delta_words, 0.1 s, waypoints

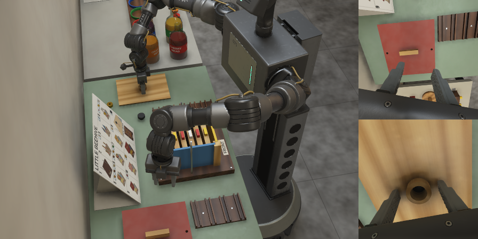R -236 1596 1718, 0 100 0, -17 0 99, 70. L -88 1294 913, 0 100 0, 99 0 -16, 50. Base. Camera 2382, -2 73 68, 100 3 0

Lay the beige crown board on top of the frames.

R up 1 tipaway 0 close 69 L right 0 tipaway 0 B501500499
